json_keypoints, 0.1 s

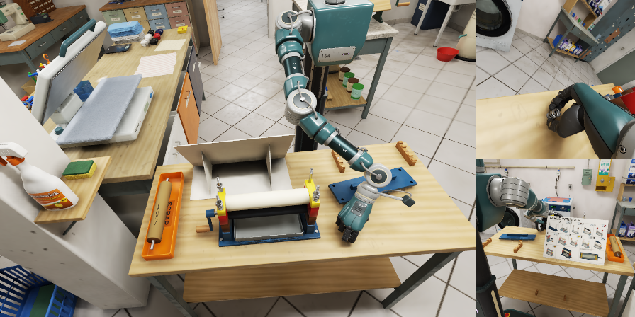R 681 -15 840, 4 -4 -100, 75 -65 6, 17, tips 15 29 124, 24 61 126, 6 62 125, -10 40 66, -22 40 59. Base. Camera 1078 -307 1630, -70 -8 -71, -2 99 -10
{"arm": {"points": [676.0, -10.5, 959.8, 667.2, -2.6, 838.9, 695.2, -27.0, 841.0], "thumb": [15.0, 29.3, 124.2], "index": [23.9, 60.6, 125.7], "middle": [6.4, 62.3, 125.4], "ring": [-9.9, 40.0, 65.8], "little": [-21.6, 39.6, 59.1]}, "base": [0.0, 0.0, 0.000]}

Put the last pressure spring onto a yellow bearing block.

{"arm": {"points": [675.8, -10.3, 959.9, 673.5, -8.1, 839.6, 688.5, -21.2, 840.7], "thumb": [15.0, 33.3, 124.2], "index": [23.9, 55.6, 125.7], "middle": [6.5, 57.3, 125.4], "ring": [-10.0, 40.8, 65.2], "little": [-21.4, 39.5, 58.8]}, "base": [0.0, -0.1, 0.000]}
